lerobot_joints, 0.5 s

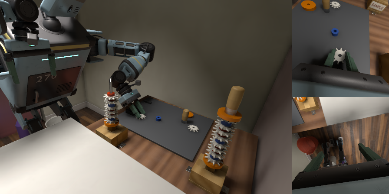R joints 147 45 -74 138 -55 98 -82, 291 -164 1007, 0 0 -100, 0 -100 0, 110. L joints 123 41 -112 129 -151 80 105, 525 165 790, 71 4 -70, 6 -100 0, 32. Torso joints 314. Base. Camera 903 -399 1208, -48 76 -43, 83 56 7
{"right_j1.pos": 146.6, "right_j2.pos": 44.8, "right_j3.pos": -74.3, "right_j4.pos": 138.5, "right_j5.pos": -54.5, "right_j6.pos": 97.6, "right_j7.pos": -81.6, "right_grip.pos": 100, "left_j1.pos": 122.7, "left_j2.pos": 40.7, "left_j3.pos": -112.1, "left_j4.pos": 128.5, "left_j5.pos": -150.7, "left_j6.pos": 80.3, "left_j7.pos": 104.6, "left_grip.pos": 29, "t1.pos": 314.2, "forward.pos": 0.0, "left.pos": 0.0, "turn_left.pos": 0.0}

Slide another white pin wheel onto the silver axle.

{"right_j1.pos": 146.9, "right_j2.pos": 44.8, "right_j3.pos": -74.1, "right_j4.pos": 138.3, "right_j5.pos": -54.2, "right_j6.pos": 97.8, "right_j7.pos": -81.6, "right_grip.pos": 100, "left_j1.pos": 131.3, "left_j2.pos": 44.6, "left_j3.pos": -110.2, "left_j4.pos": 132.2, "left_j5.pos": -142.1, "left_j6.pos": 73.7, "left_j7.pos": 94.6, "left_grip.pos": 1, "t1.pos": 311.8, "forward.pos": 0.1, "left.pos": 0.0, "turn_left.pos": 0.0}
